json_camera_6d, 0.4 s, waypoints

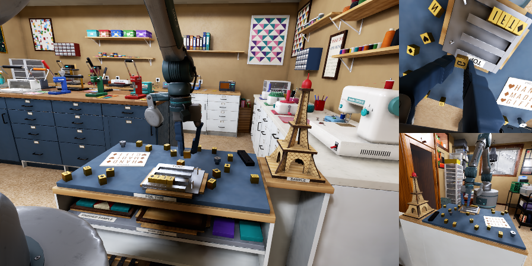R -49 57 653, 4 95 30, -100 2 7, 21. Base. Camera 340, 3 -95 -30
{"arm": {"position": [-0.049, 0.057, 0.653], "rotation": [-0.063, 0.304, -0.951, -0.997, 0.017, 0.072], "gripper": 0.021}, "base": [0.000, 0.000, 0.000]}

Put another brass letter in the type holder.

{"arm": {"position": [-0.048, 0.072, 0.610], "rotation": [-0.780, 0.169, -0.603, -0.626, -0.168, 0.762], "gripper": 0.019}, "base": [0.000, 0.000, 0.000]}
